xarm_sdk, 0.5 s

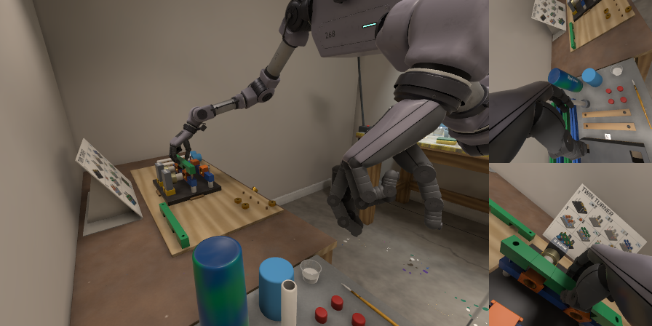R 438 -567 143, 1 -1 -100, 100 2 1, 18, tips 15 31 124, 22 64 125, 5 63 125, -12 42 56, -28 40 50. L 450 343 298, 4 38 -93, -52 80 30, 65, tips 15 -7 125, 24 -86 125, 5 -87 125, -11 -40 66, -27 -37 60. Base. Camera 727 463 466, -49 -81 -32, -85 53 -5
right.set_servo_cartesian([438.2, -567.1, 143.3, 179.4, 0.3, 90.9])
right.set_gripper_position(159)
right.move_thumb(15.2, 30.5, 124.1)
right.move_index(21.9, 63.6, 125.0)
right.move_middle(5.0, 63.5, 125.3)
right.move_ring(-11.7, 42.5, 55.9)
right.move_little(-27.8, 40.4, 50.4)
left.set_servo_cartesian([449.8, 342.5, 298.0, 162.0, 13.2, -151.2])
left.set_gripper_position(573)
left.move_thumb(15.2, -7.1, 124.6)
left.move_index(24.1, -86.5, 125.3)
left.move_middle(5.0, -87.3, 125.1)
left.move_ring(-11.3, -40.3, 66.0)
left.move_little(-27.0, -37.5, 59.5)
base.move(0.0, 0.0, 0.0)

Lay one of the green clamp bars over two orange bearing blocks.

right.set_servo_cartesian([436.7, -567.7, 139.7, 180.0, 2.0, 90.4])
right.set_gripper_position(30)
right.move_thumb(18.2, 59.5, 112.1)
right.move_index(20.9, 47.4, 119.1)
right.move_middle(5.0, 48.4, 118.9)
right.move_ring(-11.6, 42.5, 55.9)
right.move_little(-27.4, 39.6, 50.9)
left.set_servo_cartesian([449.9, 342.8, 297.7, 162.0, 13.3, -151.2])
left.set_gripper_position(574)
left.move_thumb(15.3, -7.1, 124.5)
left.move_index(24.5, -86.3, 125.6)
left.move_middle(5.0, -87.8, 125.2)
left.move_ring(-11.3, -40.3, 65.3)
left.move_little(-27.1, -37.2, 59.8)
base.move(-0.1, -0.1, 0.0)
